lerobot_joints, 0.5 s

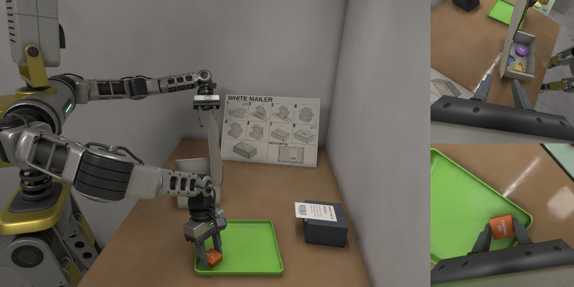R joints 93 50 -123 95 75 -63 109, 468 -320 19, 12 -19 -97, -84 -55 0, 43. L joints 78 33 -60 40 108 -97 -85, 578 232 194, -7 -66 -75, -100 7 3, 43. Torso joints 466. Base. Camera 336 -946 641, 21 89 -41, 97 -23 -1
{"right_j1.pos": 93.3, "right_j2.pos": 50.2, "right_j3.pos": -123.3, "right_j4.pos": 95.4, "right_j5.pos": 75.0, "right_j6.pos": -62.9, "right_j7.pos": 108.6, "right_grip.pos": 39, "left_j1.pos": 77.9, "left_j2.pos": 32.8, "left_j3.pos": -60.1, "left_j4.pos": 40.4, "left_j5.pos": 107.7, "left_j6.pos": -96.9, "left_j7.pos": -84.7, "left_grip.pos": 39, "t1.pos": 465.7, "forward.pos": 0.0, "left.pos": 0.0, "turn_left.pos": 0.0}

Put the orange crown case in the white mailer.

{"right_j1.pos": 98.4, "right_j2.pos": 51.6, "right_j3.pos": -124.0, "right_j4.pos": 98.1, "right_j5.pos": 77.7, "right_j6.pos": -65.7, "right_j7.pos": 107.6, "right_grip.pos": 34, "left_j1.pos": 78.0, "left_j2.pos": 32.9, "left_j3.pos": -60.1, "left_j4.pos": 40.5, "left_j5.pos": 107.7, "left_j6.pos": -97.1, "left_j7.pos": -84.5, "left_grip.pos": 39, "t1.pos": 463.9, "forward.pos": 0.0, "left.pos": 0.0, "turn_left.pos": 0.0}
